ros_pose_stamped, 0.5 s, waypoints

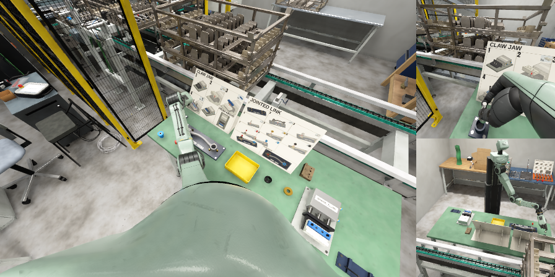R 821 306 1003, 27 43 -86, 85 -53 1, 0, tips 19 44 148, 22 69 150, 8 54 76, -13 51 68. Base. Camera 102 11 1674, 57 8 -82, 14 -99 0
pose: {position: {x: 0.8207, y: 0.3065, z: 1.0030}, orientation: {x: -0.843, y: -0.468, z: -0.232, w: 0.125}}
gripper: {position: 0.0000}
thumb: {thumb_x: 0.0191, thumb_y: 0.0435, thumb_z: 0.1481}
index: {index_x: 0.0216, index_y: 0.0687, index_z: 0.1500}
middle: {middle_x: 0.0084, middle_y: 0.0541, middle_z: 0.0759}
ring: {ring_x: -0.0134, ring_y: 0.0513, ring_z: 0.0676}
base: {forward: 0.0000, left: 0.0000, turn_left: 0.000}

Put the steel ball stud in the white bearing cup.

pose: {position: {x: 0.6804, y: 0.2084, z: 1.0026}, orientation: {x: -0.850, y: -0.456, z: -0.232, w: 0.122}}
gripper: {position: 0.0004}
thumb: {thumb_x: 0.0231, thumb_y: 0.0633, thumb_z: 0.1411}
index: {index_x: 0.0250, index_y: 0.0501, index_z: 0.1421}
middle: {middle_x: 0.0083, middle_y: 0.0542, middle_z: 0.0759}
ring: {ring_x: -0.0134, ring_y: 0.0505, ring_z: 0.0681}
